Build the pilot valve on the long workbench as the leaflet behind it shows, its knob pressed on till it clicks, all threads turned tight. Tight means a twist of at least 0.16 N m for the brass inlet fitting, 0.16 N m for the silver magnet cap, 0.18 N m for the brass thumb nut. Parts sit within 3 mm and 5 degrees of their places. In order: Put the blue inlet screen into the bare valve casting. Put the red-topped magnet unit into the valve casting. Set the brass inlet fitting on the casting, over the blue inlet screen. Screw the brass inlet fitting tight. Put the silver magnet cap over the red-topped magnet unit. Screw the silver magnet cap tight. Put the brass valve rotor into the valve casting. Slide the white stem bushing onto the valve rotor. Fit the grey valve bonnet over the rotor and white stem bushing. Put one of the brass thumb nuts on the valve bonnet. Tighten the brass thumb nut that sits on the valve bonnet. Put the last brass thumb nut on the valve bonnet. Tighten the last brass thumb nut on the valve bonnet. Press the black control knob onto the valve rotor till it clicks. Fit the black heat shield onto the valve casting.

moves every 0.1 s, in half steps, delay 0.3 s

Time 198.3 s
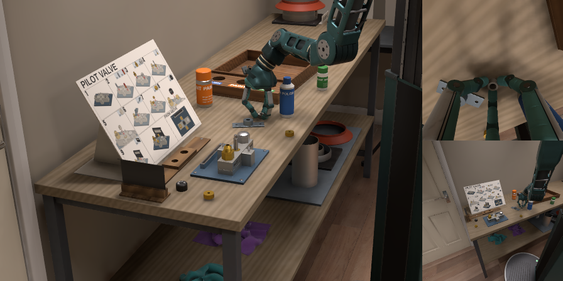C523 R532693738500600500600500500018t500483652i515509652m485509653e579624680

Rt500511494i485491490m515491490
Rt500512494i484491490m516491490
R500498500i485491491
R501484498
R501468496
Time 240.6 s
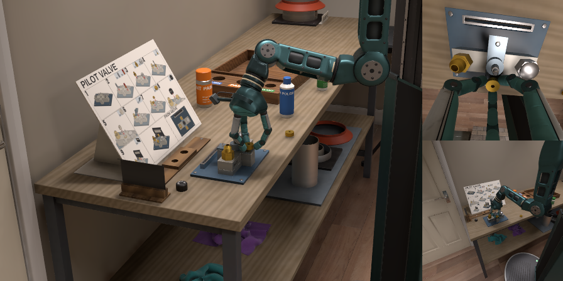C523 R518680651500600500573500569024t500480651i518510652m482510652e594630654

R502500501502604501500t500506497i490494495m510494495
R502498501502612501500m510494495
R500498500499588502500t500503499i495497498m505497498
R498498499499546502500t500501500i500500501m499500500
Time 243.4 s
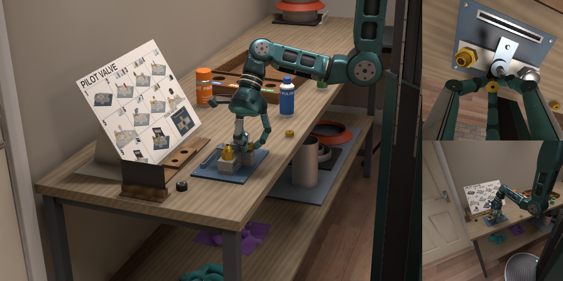C523 R518680651500600500562500579020t500481651i515509651m483510651e593630654

R500498500500516503500t500499500i501500500m499500500
R500500500500458500500m499501500
R500500500501414498500t500499500
R500500500500390500500
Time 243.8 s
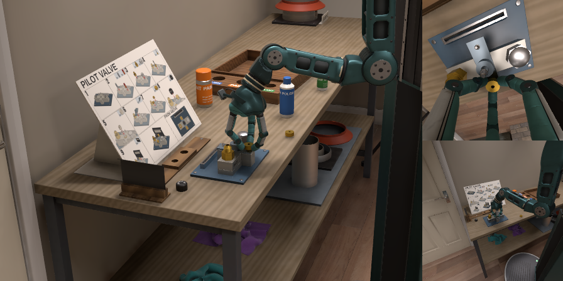C523 R518680651500600500597500526021t500481651i516509652m483510652e600629654

R497498500499392502500t500498501i502501501m501500501
R497498500499428502500t500502500i496498499m503498499
R498500499500478500500t500507498i491495496m509495496
R500500500501542498500t500510496i487492493m513492493
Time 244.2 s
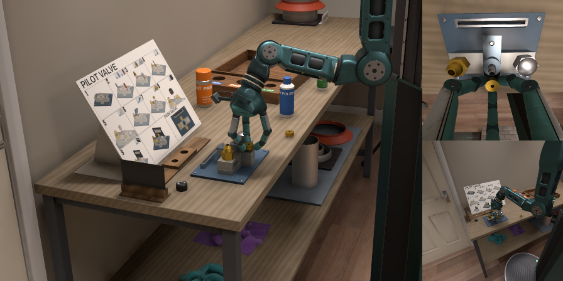C523 R518680651501600500574499567025t500479652i517510652m482510652e596630654

R500500500500588500500t500507497i490494495m510494495
R503500500500610500500t500504498i493496497m508496496
R501498498500606500500t500506497i491495495m510494495
R500498500500572503500t500507497i489494495m511494495
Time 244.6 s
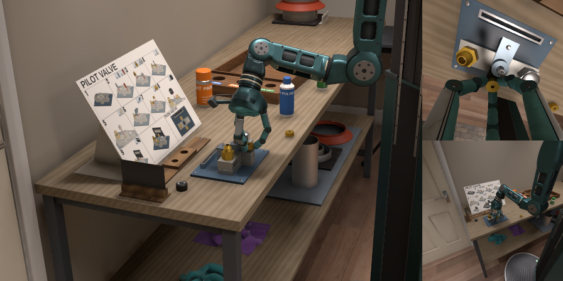C523 R518680651500600500559499581020t500481651i515509651m483510652e593630654

R498498499500532503500t500508496i489494494m511494494
hold
Rt500504499i493496497m507496497
Rt500503499i494497497m506497497
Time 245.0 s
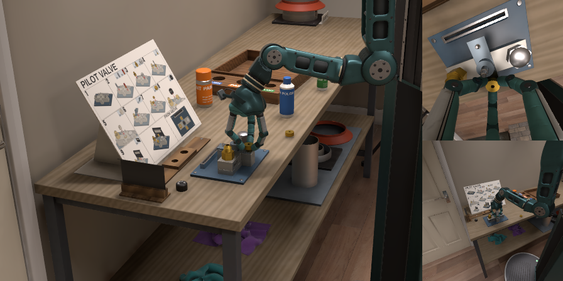C523 R518680651500600500596500526020t500481651i515509651m484509651e600629654

R500498500t500501499i498499499m502499499
R500500500500494500500t500500499i500500499m500500499
R500500500500460500500t500499500i501500500m499500500
R500500500501420498500t500499500
R500500500500394500500
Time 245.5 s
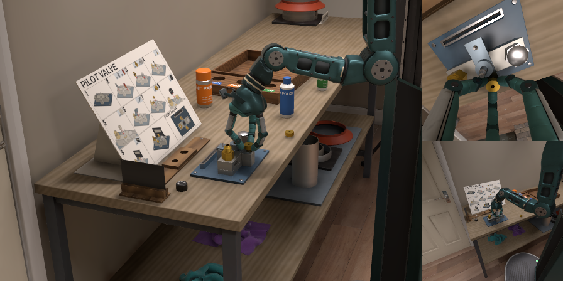C523 R518680651500600500597500523021t500481651i516509652m483510652e601629654

R500500500500388500500t500499501i502501501m500500501
R497500500499420502500i498499500m501499500
R497500500498468499500t500504499i493496497m506496497
R500500500498530499500t500509496i487493494m512493494
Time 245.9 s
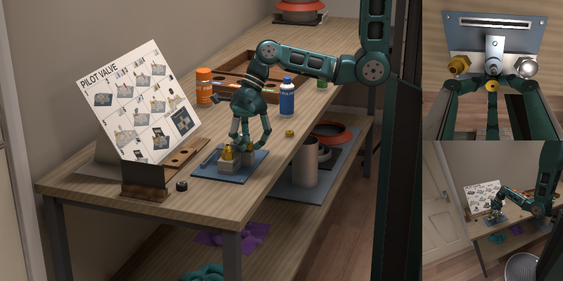C523 R518680651500600501577499564024t500479651i518510652m482510652e596630654

R502500501501580498500t500509496i488493493m513492493
R503498500500606500500t500505498i493496496m509495496
R503498500502612501500i493496497
R500498500500582503500t500502500i497498499m503498499
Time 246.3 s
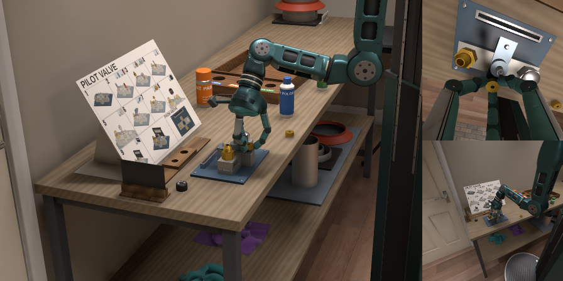C523 R517680651500600500557500582021t500481651i515509651m483510652e592630654

Rt500500499i499500500m499500500
R501498498500478500500t500499500i501500500
R501500498501428498500m499500500
R500500500500398500500
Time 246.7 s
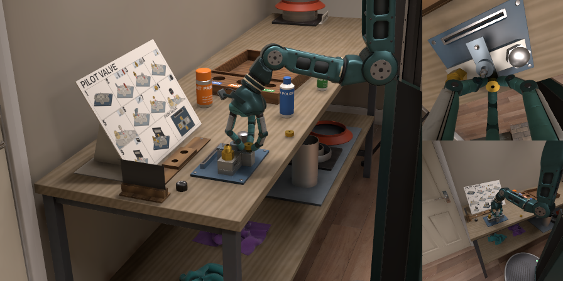C523 R518680651500600500597500525021t500481651i516509652m483510652e600629654

R497500500499388502500t500498501i501501501
R497500500499412502500t500500501i498499499m502499499
R497500500500456500500t500505498i492495496m507496497
R500500500500516500500t500510496i487493493m512493494
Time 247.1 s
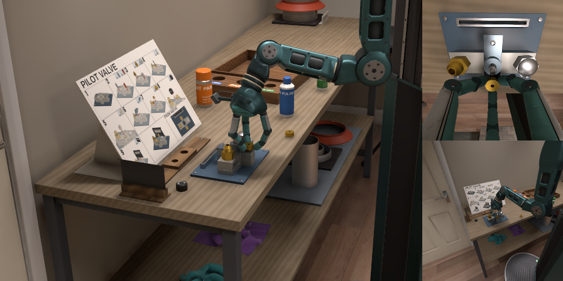C523 R518680651500600500573500569024t500479651i518510652m482510652e597630654

R500500500500572500500t500509496i487493494m513493494
R502498501500604500500t500506497i491495495m510494495
R503498500500612500500t500505498i492496497m508495496
R500498500500588500500t500502499i496498498m504498498
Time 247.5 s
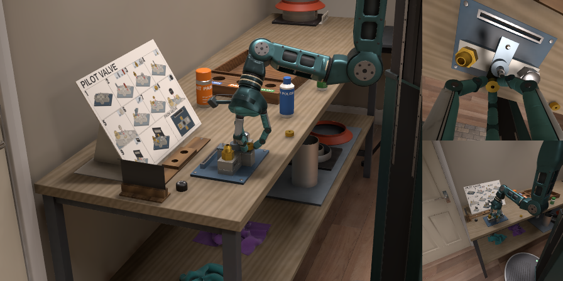C523 R518680651500600500560500580020t500481651i515509651m484509651e592630654

R500498500500546503500t500501500i499500500m499500500
R500498500502490501500t500499500i501500500
R501498498500438500500m499500500
R500500500500402500500
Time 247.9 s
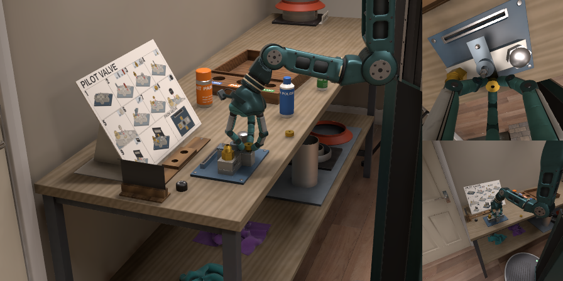C523 R518680651501600499597499526021t500481651i516509651m483510651e600629654

R499500502500388500500
R497500500499404502500t500499500
R497498500499446502500t500503499i494497498m505497498
R500500500500504500500t500508497i489494495m510494495
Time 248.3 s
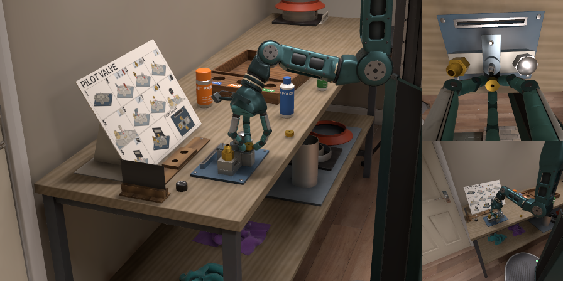C523 R518680651500600500575500566024t500479651i517510652m482510651e597629654

R500500500501562498500
R503500500501600498500t500505499i493496497m508495497
R503500500500612500500t500505498i493496496m508495496
R501498498499596502500t500503499i495497498m505497498
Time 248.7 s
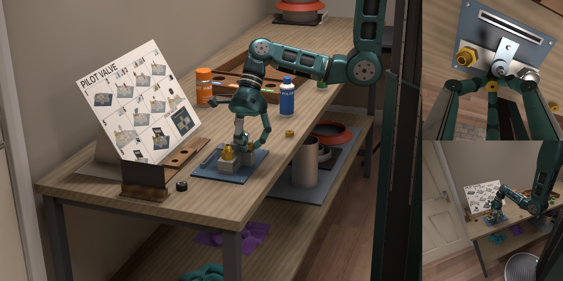C523 R518680651500600500558500582020t500481651i515509651m483510651e592630654

R500500500500554503500t500501499i499499499m501500499
R500500500502504501500t500499500i501500500m499501500
R501500498500448500500
R501500498500408500500
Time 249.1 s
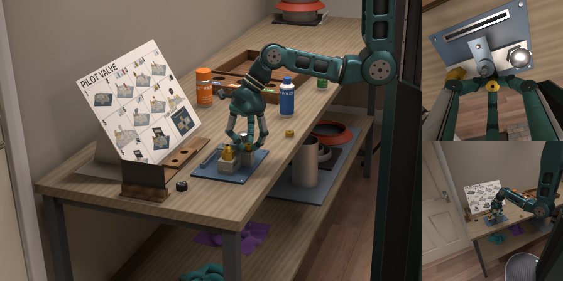C523 R518680651500600500596500527021t500481651i516509651m483510651e600629654

R500500500500390500500
R497498500500398500500t500498501i501501501m498501501
R496498499499438502500t500503499i495497498m504498499
R497500500500490500500t500507497i490494495m509495496
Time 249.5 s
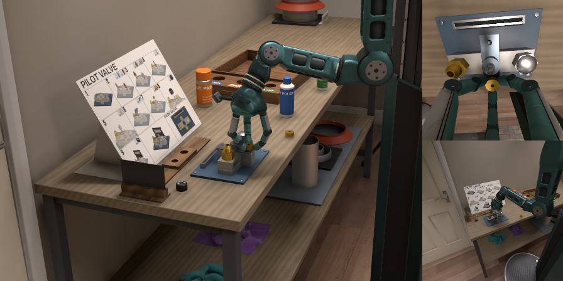C523 R518680651501600500584500555024t500479652i517510652m482510651e598629654

R502502501500552500500t500510496i487492493m513493494
R503500500500594500500t500506498i491495496m509495496
R503500500500612500500t500504498i493496497m508495496
R501498498500602500500t500506498i491495496m509495496
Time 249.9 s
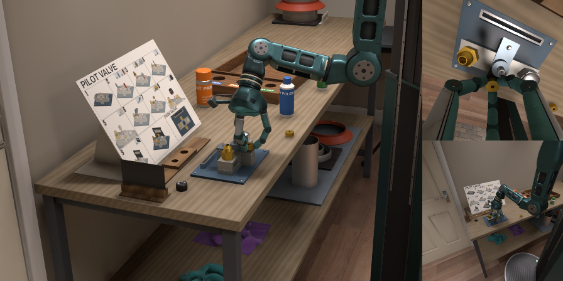C523 R517680651500600500552500586021t500481651i516509651m483510651e592630654

R501498498499564502500t500507497i490494495m511494495
R500500497500526503500i489494494
Rm511493494
hold
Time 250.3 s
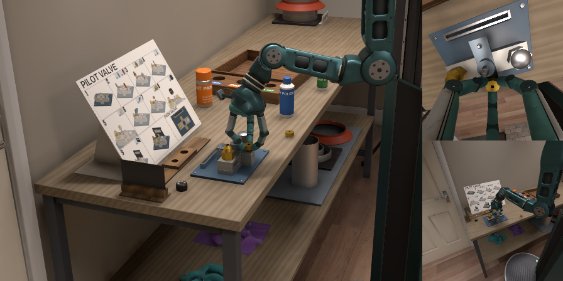C523 R518680651501600500596499528020t500482651i515509651m484509651e599629654

Rt500505498i492496496m508495496
Rt500501499i498499499m502499499
R501498498500490500500t500499500i501500500m499500500
R501500498501452498500t500499500i501501500m499501500
R501500498500414497500t500499500
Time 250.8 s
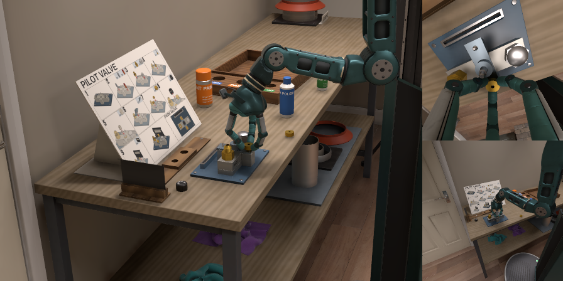C523 R518680651500600500597500523020t500482651i515509651m484509651e601629654

R500500500500390500500
R497498500499392502500t500498501i502501501m500500501
R497500500499428502500t500501500i497498499m503498499
R497500500498480499500t500506498i491495496m508495497
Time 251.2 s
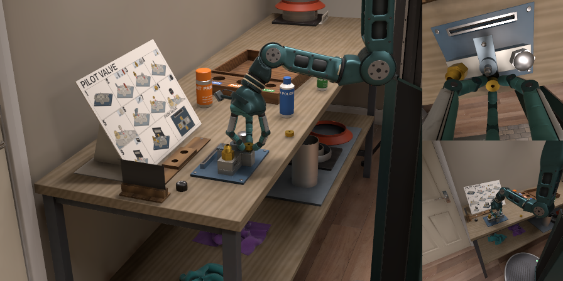C523 R518680651501600501586499551024t500480651i517510652m482510651e598629654

R502500501501542498500t500510496i487492494m512493494
R502500501500588500500t500507497i490494495m509495495
R503500500500608500500t500504498i494496497m508496496
R501498498500608500500t500503499m506496497
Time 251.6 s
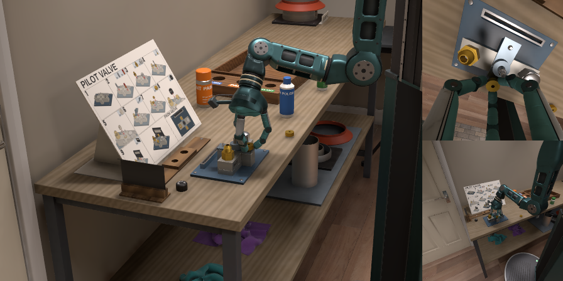C523 R518680651500600500551500586022t500480651i517510651m483510651e591630654

R501498498500572503500t500501499i498499499m502499499
R500498500500526503500t500500499i501500500m499500500
R501500498500468500500t500499500m499501500
R501500498501422498500
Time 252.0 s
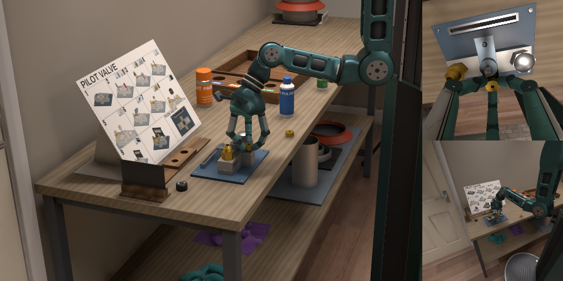C523 R518680651501600500589499545020t500481651i516509651m484509651e599629654

R500500500500394500500
R497498500499390502500t500497501i502501501m499500501
R497498500499420502500t500500501i498499500m502499500
R497500500500466500500t500505499i492496497m507496497
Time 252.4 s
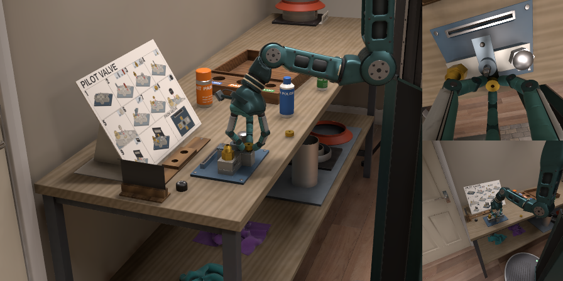C523 R518680651501600500588499548024t500479651i517510651m483510651e598629654

R500502500500530500500t500510496i487492494m512493494
R500500500500582500500t500507497i490494495m510494495
R503500500500608500500
R501500498500610500500
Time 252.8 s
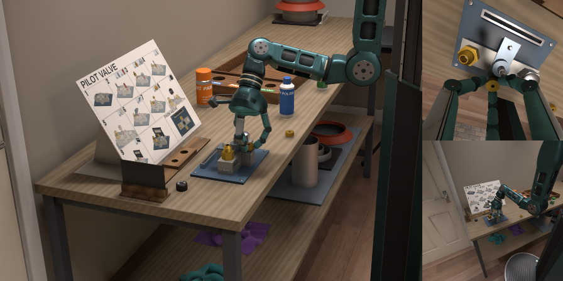C523 R518680651500600500550500587023t500480652i517510652m483510652e591630654

R501498498499580502500t500502499i496498498m504498498
Rt500500499i501500500m499500500
R501500498502480501500t500499500m499501500
R501500498503430500500t500499500i501500500
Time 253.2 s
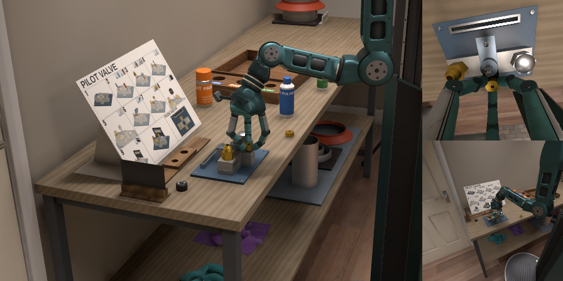C523 R518680651501600500592499540020t500481651i515509651m484509651e599629654

R500500500500398500500
R498500499500386500500t500497501i502501501m498501501
R497498500499412502500t500499500i499499499m501500500
R497498500499456502500t500504499i493496497m506497498
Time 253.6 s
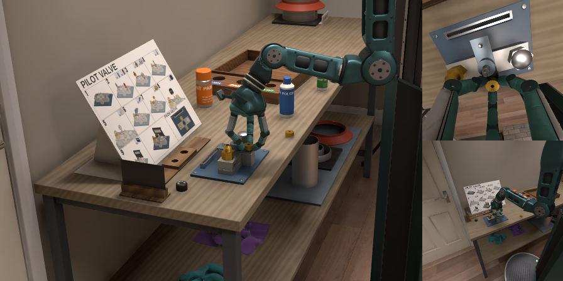C523 R518680651500600500593500537023t500480651i517510652m483510651e599629654

R499500502498518499500t500509497i487493494m511493495
R500500500501572498500t500509496i488493494m512493494
R501500498500604500500t500505498i491495496m509495495
R501500498500612500500t500504498i493496496m508496496
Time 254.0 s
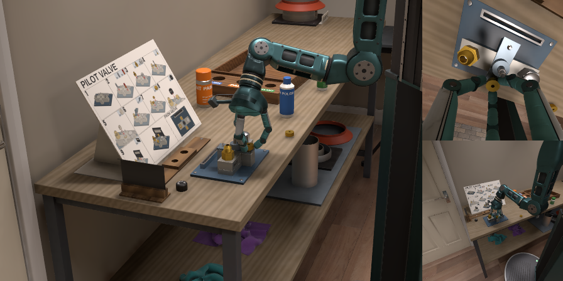C523 R518680651500600500551500586025t500478652i518510652m482510652e591630654

R501498498499588502500t500502499i496498498m504498498
R500498497500546503500t500501500i499500500m500500501
R501500498502490501500t500499500i501500500m499501500
R501500498500438500500
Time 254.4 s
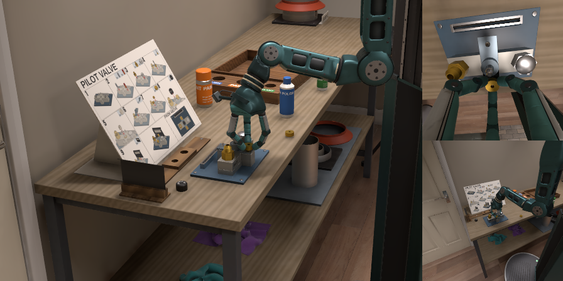C523 R518680651501600500590499543020t500481651i516509651m484509651e599629654

R500500500500404500500
R500500500500388500500
R497498500499404502500t500498501i500500501m499501501
R497498500499446502500t500502499i495497498m504497498
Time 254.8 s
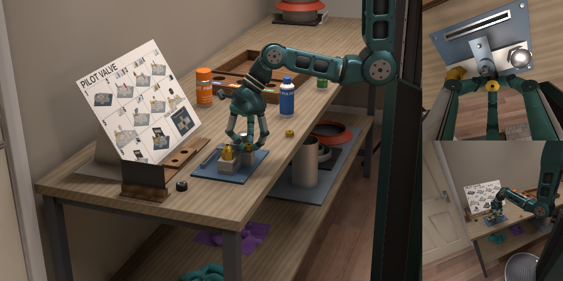C523 R518680651500600500591500542024t500479651i517510651m483510651e599629654

R497500500500504500500t500507498i489494495m510494496
R500502500501562498500t500509496i488493493m512493494
R501500498501600498500t500504499i493496497m507496497
R501500498500612500500i493496497m508496497
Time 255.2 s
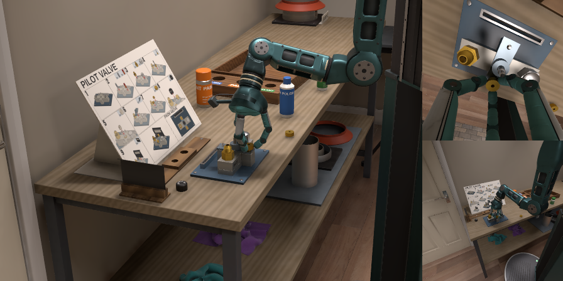C523 R518680651500600500550500587024t500479651i517510652m482510651e591630654

R501498498500596503500t500505498i491495496m509495496
R498498499500556503500t500507497i489494494m511494495
hold
hold
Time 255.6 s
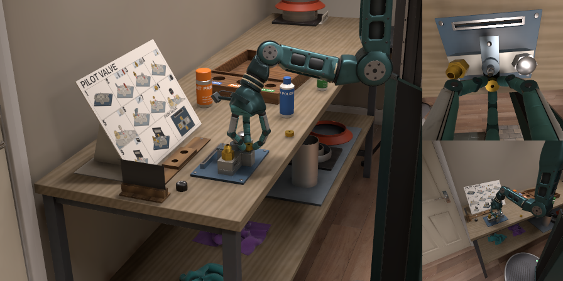C523 R518680651501600500584499555020t500481651i516509651m484509651e598629654

Rt500506497
Rt500504499i493496497m507496497
Rt500501500i499499500m501499500
R501500498500482500500t500499500i501500500m499500500
R501500498500444500500
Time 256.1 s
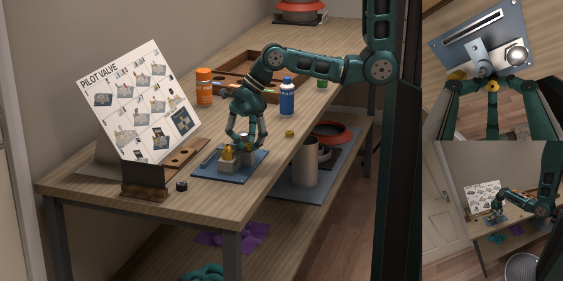C523 R518680651500600500597500523020t500482651i516509651m484509651e600629654

R500502500500408500500i500500499
R500502500500390500500
R497500500500398500500t500498501i501501501m499501501
R497498500500438500500t500502500i496497499m504498499
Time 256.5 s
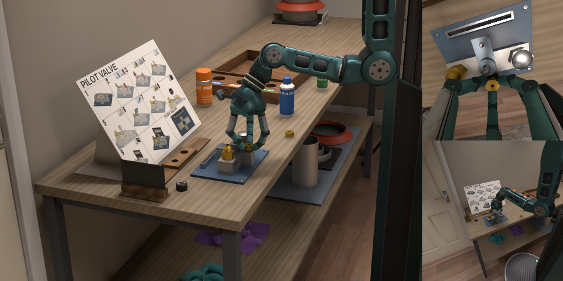C523 R518680651500600500589500547023t500480651i517510652m483510651e600629654

R499498502500490500500t500506498i490494496m509495496
R502500501500552500500t500509496i487493493m513493493
R501500498500594500500t500506497i491495495m510494495
R501498498500612500500i491495496
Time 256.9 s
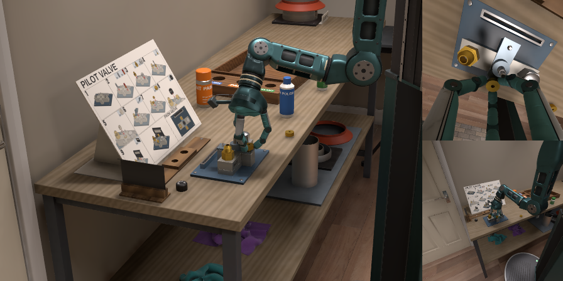C523 R518680651500600500550500587023t500480651i517510652m483510652e591630654

R501498498499602502500t500504499i493496497m507496497
R498498499500564503500t500501499i498499499m502499499
R498498499500514503500t500499500i500500499m499500500
R501500498500458500500i501500500m499501500
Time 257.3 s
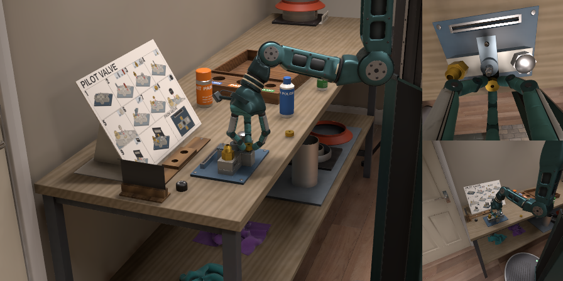C523 R518680651501600500591499541020t500481651i516509651m484509651e598629654

R500500500500416500500
R500500500500392500500
R497500500500392500500t500497501i500500501m500500501
R497498500500428500500t500501500i497498499m503498499
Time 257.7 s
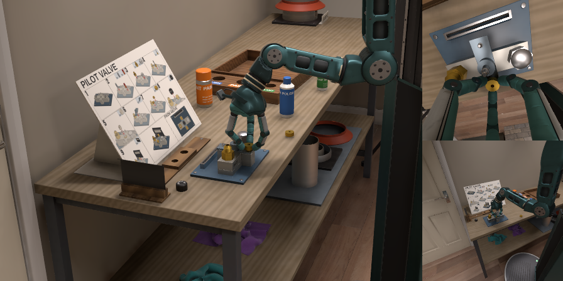C523 R518680651500600500590500543024t500480651i517510651m483510651e600629654

R497498500500478500500t500505498i492495496m508495496
R502500501500540500500t500510496i488493493m513493493
R503500500500588500500
R501500498500610500500i490494495
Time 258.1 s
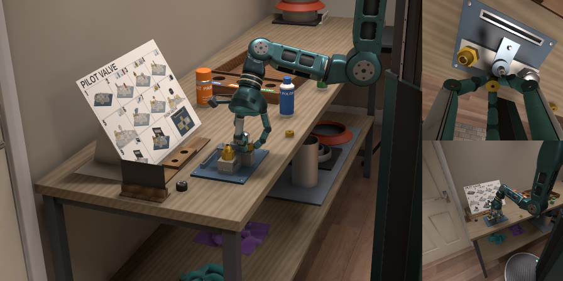C523 R518680651500600500550500587024t500479651i517510652m483510652e591630654

R501498498500608500500
R498498499500572503500m511494495
R498498499500532503500
Rt500506498
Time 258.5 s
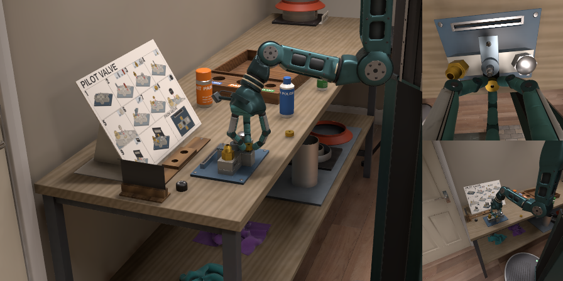C523 R518680651501600500589499545020t500482650i516509651m484509651e598629654

hold
Rt500505498i491495496m509495496
Rt500502499i497498499m504498499
Rt500499500i501500500m499500500
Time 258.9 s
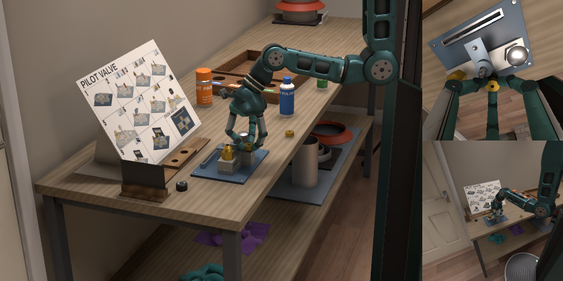C523 R518680651500600500597500523020t500482651i516509651m484509651e601629654

R501500498500498500500
Rt500498500i501501500m499501500
R500500500t500498500i501501500m498501500
R500500500500494500500
R500500500500464500500i501500499
R502500501501426498500
R500500500500402500500
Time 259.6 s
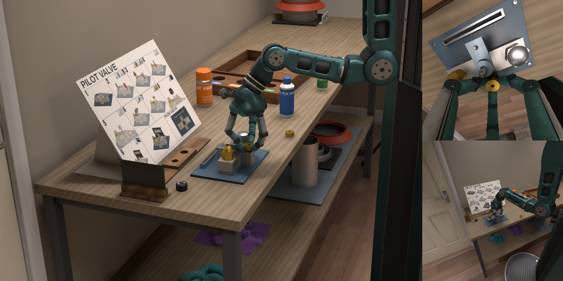C523 R518680651500600500597500524024t500480651i518510652m482510652e601629654

R497500500500398500500t500497501i501500501m501500500
R497500500500430500500i499499502m503498501
hold
Ri497498501
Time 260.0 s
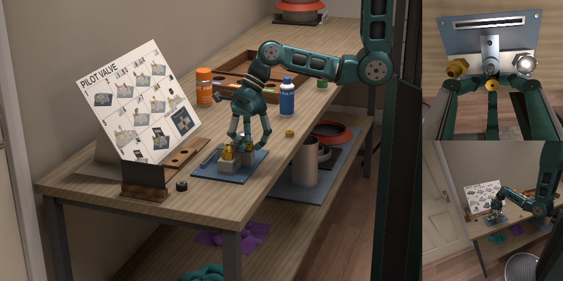C523 R518680651500600500578500562027t500479651i519511651m481511652e597630654

Rt500506498i493496496m508496496
R500500500500502500500t500516493i481489488m520488487
R500500500500508500500t500526487i470482477m531482476
R498498499500538500500t500525485i467481472m534480471
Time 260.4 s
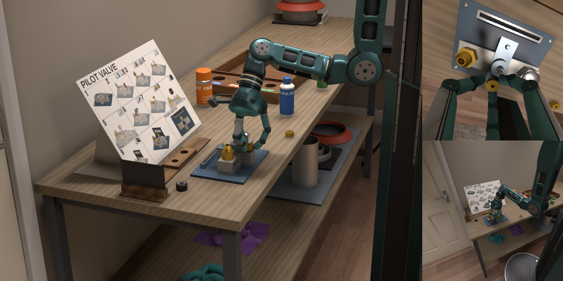C523 R518680651500600500555500583027t500476652i518510653m482510653e592630654

R498498499500576500500i468481474m533481473
R498498499500600500500
R498496499500600503500
R498496499500568503500
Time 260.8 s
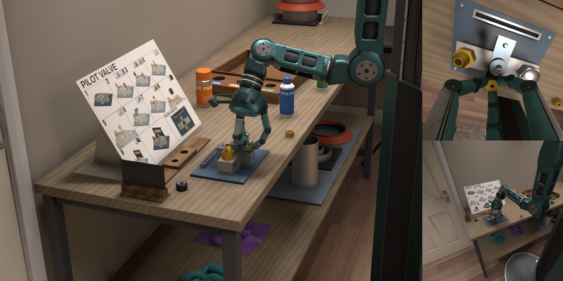C523 R518680651501600500564499577018t500482650i515509650m486508651e594630654

hold
hold
hold
Rt500514493i481489488m520489487
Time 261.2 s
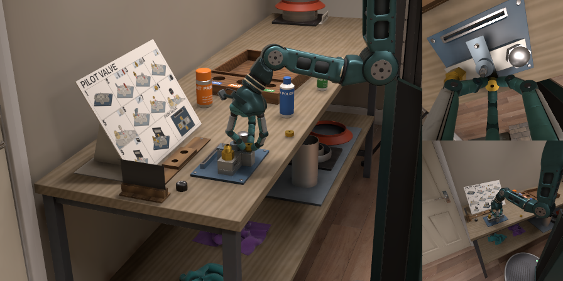C523 R518680651500600500597500526018t500482650i515508650m486508651e601629654

Rt500501499i498499499m502499499
Rt500499500i501500500m499500500
R497498500500498500500t500499500i501500500m499500500
Rt500498500i501500500m499500500
R498500499500492500500t500499500i500500499m500500499
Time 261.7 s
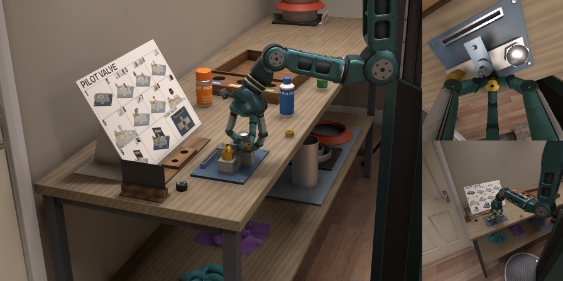C523 R518680651500600500597500524020t500481650i516509651m484509651e601629654

R500500500500460500500
R500500500501422498500t500501500
R500500500500400500500
R498500499498400499500t500498502i501501501m500500501
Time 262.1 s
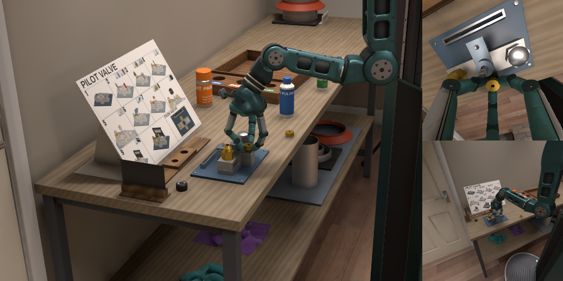C523 R518680651500600500596500528025t500479650i518510651m482510652e600629654

R500500500498434499500t500495502i499500502m498501501
R499500502t500501500i496498499m505497498
R502500501500498500500t500515493i481489489m520488488
Rt500527485i470482476m532481476
